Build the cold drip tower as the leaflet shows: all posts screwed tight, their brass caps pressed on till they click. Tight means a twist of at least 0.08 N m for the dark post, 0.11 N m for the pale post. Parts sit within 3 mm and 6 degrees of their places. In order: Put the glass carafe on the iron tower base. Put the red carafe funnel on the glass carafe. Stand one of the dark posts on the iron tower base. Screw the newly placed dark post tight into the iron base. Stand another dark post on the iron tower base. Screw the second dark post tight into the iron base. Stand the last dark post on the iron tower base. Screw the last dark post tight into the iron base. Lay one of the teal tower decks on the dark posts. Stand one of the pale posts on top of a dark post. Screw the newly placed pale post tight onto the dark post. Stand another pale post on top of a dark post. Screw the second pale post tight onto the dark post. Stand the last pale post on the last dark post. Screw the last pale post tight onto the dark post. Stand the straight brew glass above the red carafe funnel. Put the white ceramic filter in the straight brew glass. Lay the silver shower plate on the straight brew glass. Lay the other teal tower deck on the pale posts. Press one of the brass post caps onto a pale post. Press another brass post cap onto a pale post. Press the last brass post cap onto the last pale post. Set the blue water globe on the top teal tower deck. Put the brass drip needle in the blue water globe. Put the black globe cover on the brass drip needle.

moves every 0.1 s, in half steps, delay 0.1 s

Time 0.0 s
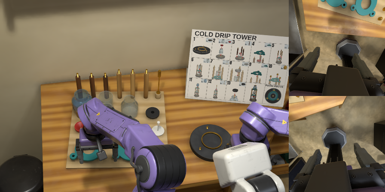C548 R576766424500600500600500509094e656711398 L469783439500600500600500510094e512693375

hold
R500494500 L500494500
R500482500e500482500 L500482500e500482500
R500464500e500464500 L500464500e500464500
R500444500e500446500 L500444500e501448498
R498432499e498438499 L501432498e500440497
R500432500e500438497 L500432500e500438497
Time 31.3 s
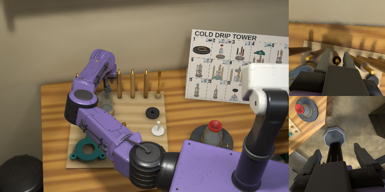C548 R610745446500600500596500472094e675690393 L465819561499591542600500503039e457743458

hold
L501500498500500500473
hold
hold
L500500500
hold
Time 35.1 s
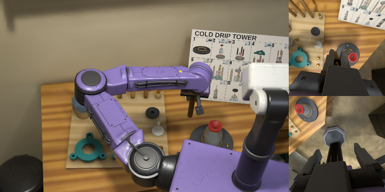C548 R610746446500600500596500472094e675690393 L551784506504591542600500490019e466727465

L648492456500506500500e637476549
L646506456501506498500e634484539
L629540461e623506530
L606574468e606528524
L570604479e575546518
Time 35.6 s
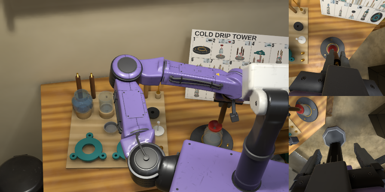C548 R610745446500600500596500472094e675690393 L575783499505591542599501488019e492722474

L539614490498502499500e546558513
L516600495
L504576498
L500546500
hold
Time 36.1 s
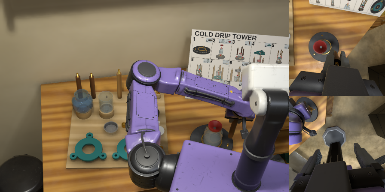C548 R610746446500600500596500472094e675691393 L587801496506591542599500486019e503731477

hold
hold
hold
hold
L499508504497500500500
L500518510
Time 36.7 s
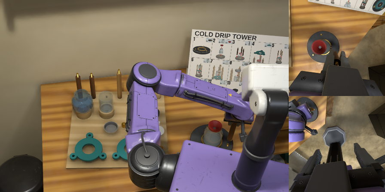C548 R610745446500600500596500472094e675691393 L587805496506591542599500486019e503732477

L500538513494500501500
L501552511494500501500e506534502
L501556508
L500548503
L499538502
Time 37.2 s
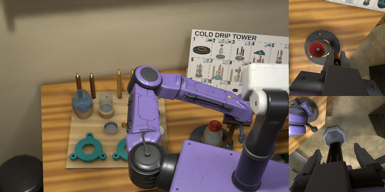C548 R610745446500600500596500472094e675690393 L587812498505592539599500486019e504736477

L498530499
L499522502
L499512502
hold
hold
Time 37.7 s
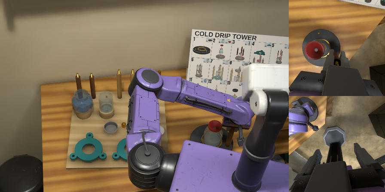C548 R610745445500600500596500472094e675690393 L587816498506592539599500486019e504739477

L499500502
L499486502
L499474502e492492501
L499462502e493484499
L499460502
L498462499
hold
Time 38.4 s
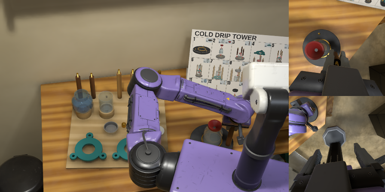C548 R610746447500600500596500472094e675690393 L587814499507592538599499486019e503738477

hold
hold
hold
hold
hold
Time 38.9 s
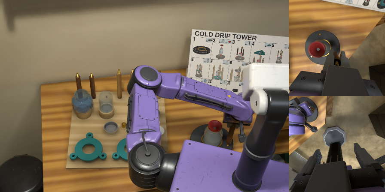C548 R610746446500600500596500472094e675690393 L587811498505592539599500486019e503736477

L500498497
L500498497
hold
hold
hold
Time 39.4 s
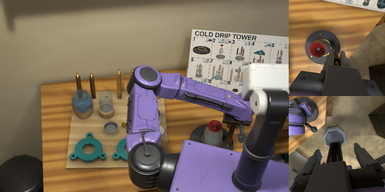C548 R610745446500600500596500472094e675690393 L587810498506592539599500486019e503736477

hold
L503508502
L503518505
L503526505
L502530504
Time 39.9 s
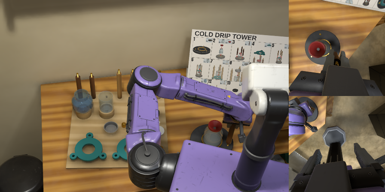C548 R610745446500600500596500472094e675690393 L587811498505592539599500486019e504736477

L502530501
L500528500
hold
L499512502
hold
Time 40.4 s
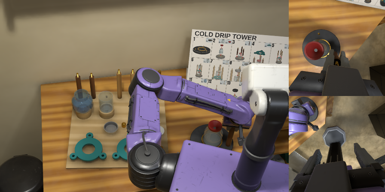C548 R610745445500600500596500472094e675690393 L588815498506592539599500486019e505738477

hold
L499500502e500506500
L499486502e494496501
L499474502e493492499
L499462502
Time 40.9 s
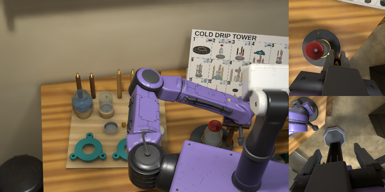C548 R610746446500600500596500472094e675691393 L588815498506592539599500486019e505739477

L499460502
hold
hold
hold
hold
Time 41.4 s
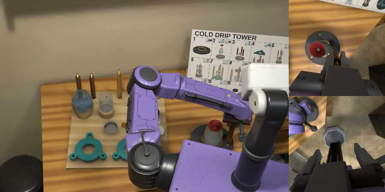C548 R610745445500600500596500472094e675690393 L587810498506592539599500486019e504736477

hold
hold
hold
L501508496503500500500
L502518497
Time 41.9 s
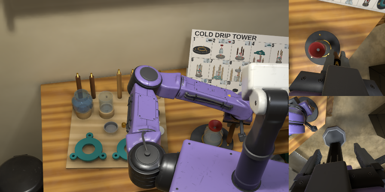C548 R610745446500600500596500472094e675690393 L587811499506592539599500486019e504736477

L501528498
L500530500
L497530500
L498526499
hold
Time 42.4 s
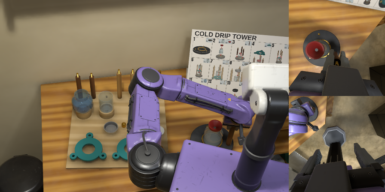C548 R610745446500600500596500472094e675690393 L588815498506592540599500486019e505738477

L498514496
hold
hold
L497500498e497504500
L497488498e493496499
L497474498e493492499
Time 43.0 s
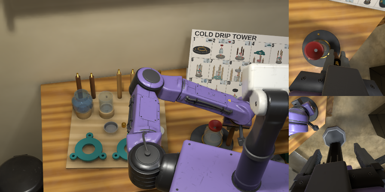C548 R610746446500600500596500472094e675690393 L588815499506591540599500486019e505738477

L498462496
L498460496
hold
hold
hold
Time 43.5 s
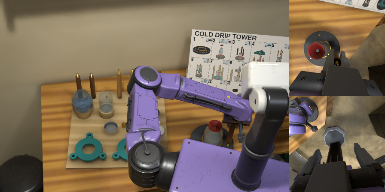C548 R610745447500600500596500472094e675690393 L588812499506592540599499486019e504736477

hold
L499502504
hold
L498498499
L500502500
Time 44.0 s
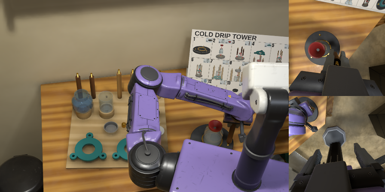C548 R610746446500600500596500472094e675690393 L588811499506592540599500486019e504736477

L501512506503500500500
L501524508
L501530508
L499532504
L499530502
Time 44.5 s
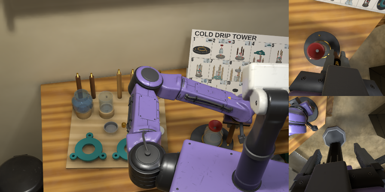C548 R610745446500600500596500472094e675690393 L588813499506591541599500486019e504737477

L498528499
hold
hold
hold
L499528502
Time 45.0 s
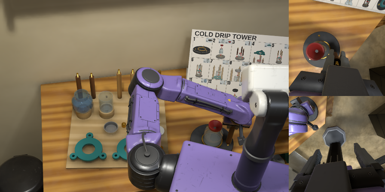C548 R610745445500600501596500472094e675690393 L588814499506590542599500486019e505737477

hold
hold
L499518502e500514500
L499508502e497506500
L499492502e493500499
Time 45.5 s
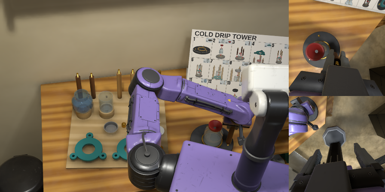C548 R610745445500600500596500472094e675690393 L588814499506591542599500486019e505738477

L497476500
L498466499
L498462499
L500474497
hold
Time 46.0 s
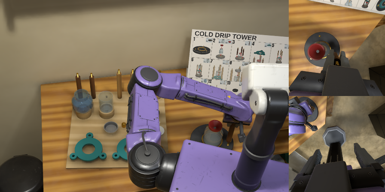C548 R610745446500600500596500472094e675690393 L588811500506591541599500486019e504736477

hold
hold
hold
hold
L501502493503500500500
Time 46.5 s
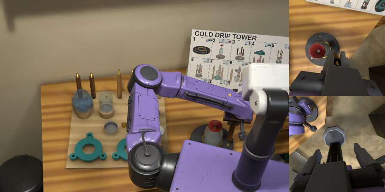C548 R610745446500600500596500472094e675690393 L588809500506591541599500486019e504735477

L501508488506500499500
L500518487
L500526487506500499500
L499530492
L501530496e504520501
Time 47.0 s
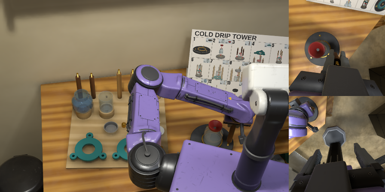C548 R610745446500600500596500472094e675690393 L588810498506590543599500486019e504736477

L501526498e503522500
L500522500
L500516500
hold
hold
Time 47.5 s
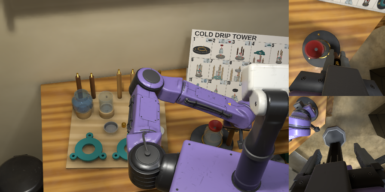C548 R610745446500600500596500472094e675691393 L588816498506589544599500486019e505739477

hold
L498502496500500500510
hold
hold
hold
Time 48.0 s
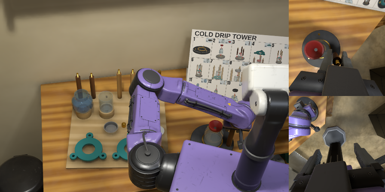C548 R610746446500600500596500472094e675691393 L588816497506590544599500486029e505739477

L500500500497500500500
L498502499488500503500
L500502497475500503500
L499502494465500506500
L501502493459500504500
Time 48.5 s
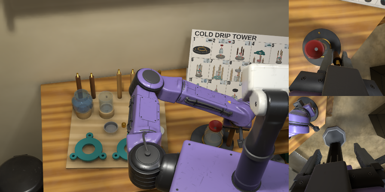C548 R610745446500600500596500472094e675691393 L588816497505593538599500486029e505739477

L499502492458500505500
L499502492455500506500e506514499
L500500490455500506500
L500500490458498505500
L501500493469484504500
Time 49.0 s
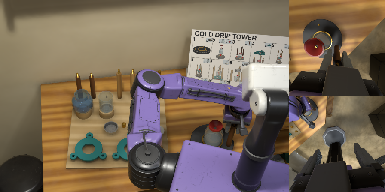C548 R610745446500600500596500472094e675690393 L588817496501599511599500486029e506740477

L498500496482462501500e510500500
L500500497493432499500
L498500499498406499500e504482501
L500500500500390500500
L500500500500384500500e507480501
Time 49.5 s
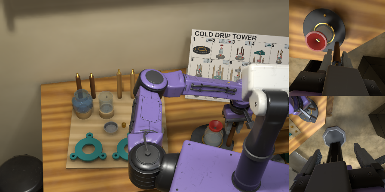C548 R610745446500600500596500472094e675691393 L587817495500600500599500514029e508740477

L500500500500396500500
L500498500500414500500
L500500500500444500500
hold
hold
